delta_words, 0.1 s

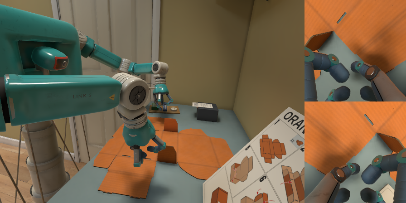R -16 285 384, 16 95 26, 98 -11 -18, 6, tips 0 0 123, 20 0 91, 0 20 91, -20 0 91. L 54 286 777, 5 95 -31, -98 10 17, 6, tips 0 0 123, 19 0 91, 0 -19 91, -19 0 91. Base. Camera 373, 1 30 95, 100 -2 0

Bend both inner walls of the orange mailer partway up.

R left 29 down 17 near 41 tipnear 3 tipleft 2 open 1t500499500i500500500m500500499r500500500 L left 14 down 17 away 48 tipaway 4 open 1t500500500i500500500m500500500r500500500 B500500500
